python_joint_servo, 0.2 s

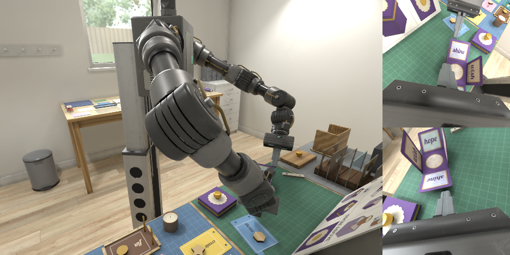R joints 44 66 -96 95 -13 16 -141, 405 -331 33, 24 68 -69, 94 -33 0, 0. L joints 62 -7 -85 50 -54 12 -150, 485 -176 101, -24 -67 -71, -94 33 0, 0. Torso joints 877. Base. Camera 242 -913 524, -11 93 -35, 99 11 -1
right.servo_j([0.774, 1.159, -1.671, 1.667, -0.232, 0.276, -2.459])
right.gripper.move(0.000)
left.servo_j([1.081, -0.121, -1.476, 0.874, -0.945, 0.215, -2.618])
left.gripper.move(0.000)
torso.move(0.877)
base.move(0.000, 0.000, 0.000)

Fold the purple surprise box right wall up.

right.servo_j([0.777, 1.128, -1.665, 1.668, -0.235, 0.245, -2.447])
left.servo_j([1.079, -0.125, -1.480, 0.865, -0.944, 0.217, -2.621])
